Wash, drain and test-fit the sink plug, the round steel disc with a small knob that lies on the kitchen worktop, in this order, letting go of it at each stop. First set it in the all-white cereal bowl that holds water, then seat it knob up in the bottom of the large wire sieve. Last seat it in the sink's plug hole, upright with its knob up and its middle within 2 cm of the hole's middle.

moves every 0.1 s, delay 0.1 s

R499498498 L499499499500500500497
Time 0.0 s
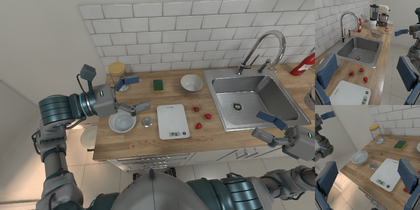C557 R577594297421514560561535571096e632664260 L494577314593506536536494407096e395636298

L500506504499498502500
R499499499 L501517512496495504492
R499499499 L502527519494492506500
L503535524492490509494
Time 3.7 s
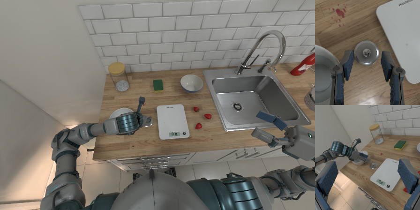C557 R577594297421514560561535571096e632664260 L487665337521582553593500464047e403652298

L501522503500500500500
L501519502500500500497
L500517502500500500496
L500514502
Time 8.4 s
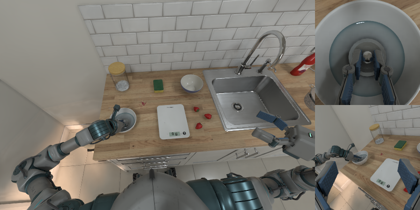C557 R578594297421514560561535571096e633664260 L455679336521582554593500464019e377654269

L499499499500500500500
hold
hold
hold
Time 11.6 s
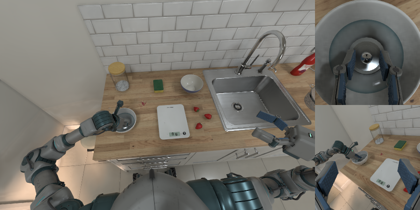C557 R578594297421514560561535571096e633664260 L456678336515591539593500464040e381652277

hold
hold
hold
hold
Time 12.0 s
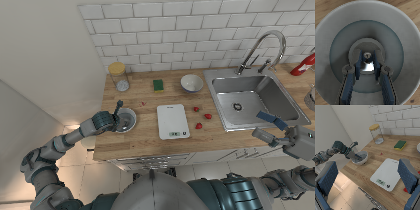C557 R578594297421514560561535571096e633664260 L456678336515591540593501464019e381652277

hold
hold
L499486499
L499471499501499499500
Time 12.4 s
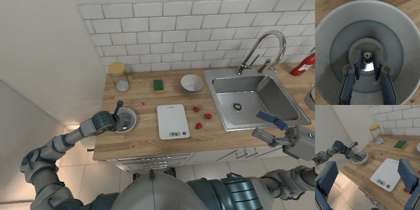C557 R578594297421514560561535571096e633664260 L456678336515591540593501464019e381652277

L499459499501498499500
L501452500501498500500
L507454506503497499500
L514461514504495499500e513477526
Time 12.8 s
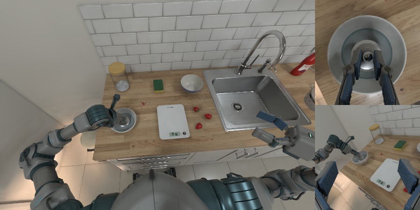C557 R578594297421514560561535571096e633664260 L456662336515590541594500466020e383646283

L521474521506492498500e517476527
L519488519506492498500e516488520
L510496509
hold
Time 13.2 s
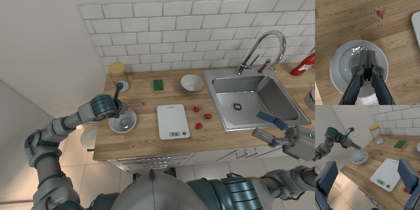C557 R578594297421514560561535571096e632664260 L464650344512586549597500476000e389637293

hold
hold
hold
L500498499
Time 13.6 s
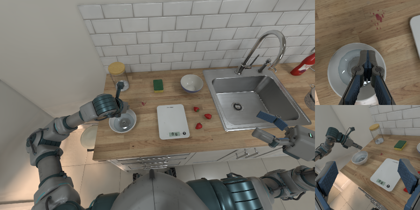C557 R577594297421514560561535571096e633664260 L464650344512586550597500476000e389637293

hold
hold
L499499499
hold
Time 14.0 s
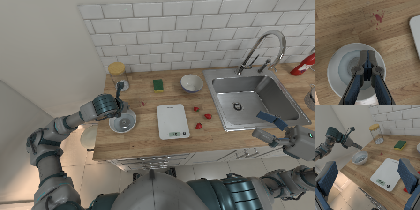C557 R577594297421514560561535571096e633664260 L464650344512586550597500476000e390637294

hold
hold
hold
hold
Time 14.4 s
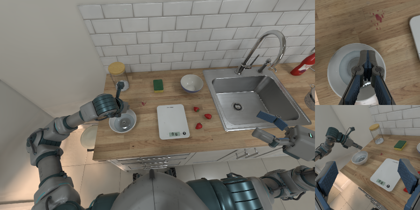C557 R577594297421514560561535571096e633664260 L464650344512586550597500476000e390637294

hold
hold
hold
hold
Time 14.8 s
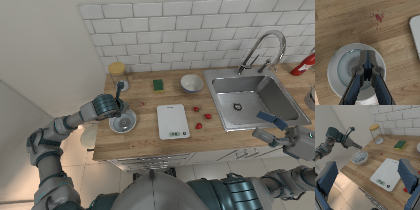C557 R577594297421514560561535571096e633664260 L464650344512586550597500476000e390637294

hold
L498500497500500500514
L492505492498503501500
L486510486496505501532
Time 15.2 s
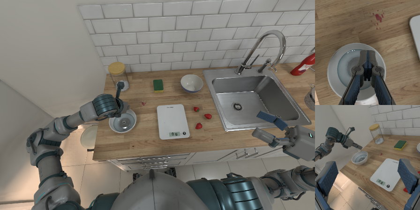C557 R577594297421514560561535571096e633664260 L464650344512586550597500476000e389637293

L483513481495507501500
L482515480495507501515
L485512484496506501500
L489508489497504501500
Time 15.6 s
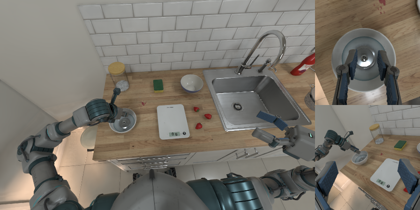C557 R577594297421514560561535571096e633664260 L458656337515589543595500468039e382639285

L494503494498502501500
hold
L500499499
hold
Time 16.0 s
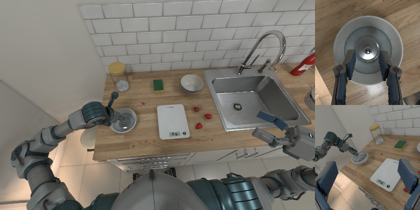C557 R578594297421514560561535571096e633664260 L455659334515591540593500464040e380640282

L499500499
L500509499
L500520500
L501525501
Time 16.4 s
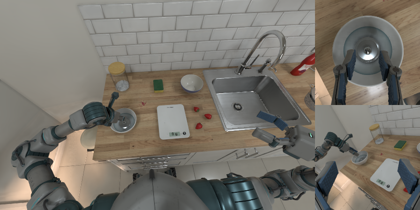C557 R578594297421514560561535571096e633664260 L455661334515591539593500464040e380641282

L501526500
L501522500
L500518500
L500515501
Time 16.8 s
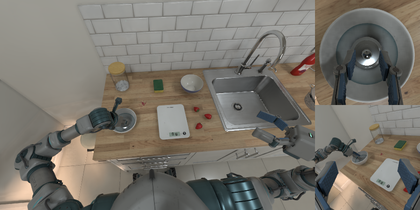C557 R578594297421514560561535571096e633664260 L456672335515591539593500464040e380646279

L500513501
L500506500
L499501499
hold
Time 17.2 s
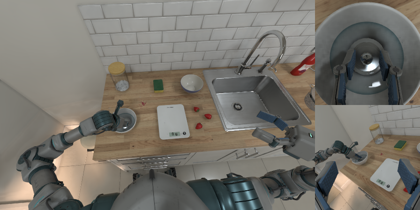C557 R578594297421514560561535571096e633664260 L456678336515591539593500464040e380649278

hold
L499498499500500500460
hold
hold
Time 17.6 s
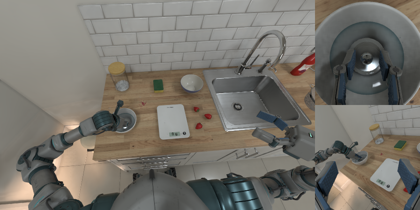C557 R578594297421514560561535571096e633664260 L456678336515591540593500464040e380649278

hold
hold
hold
hold
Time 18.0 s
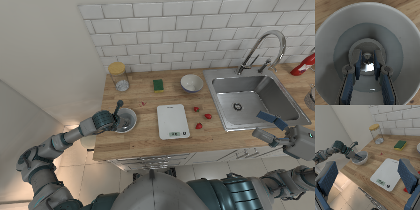C557 R578594297421514560561535571096e633664260 L456678336515591539593500464019e380649278

hold
L499486498
L499471498501499500500
L500459499
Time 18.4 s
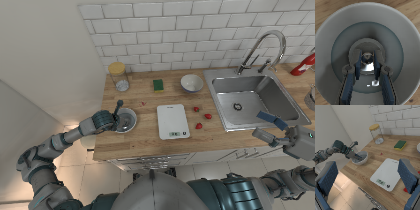C557 R578594297421514560561535571096e633664260 L456676336515591539593500464019e380648278

L501453501502498499500
L506455507503496499500
L513461513504494499500
L520474520506492498500
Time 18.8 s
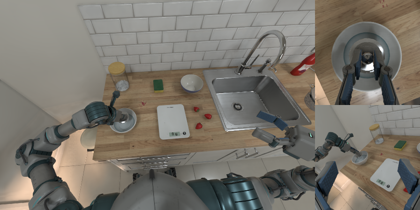C557 R578594297421514560561535571096e633664260 L458657337515589543595500467019e383640285

L523487523507491498500
L519494519506493498500
L514497514505495498500
L507498507
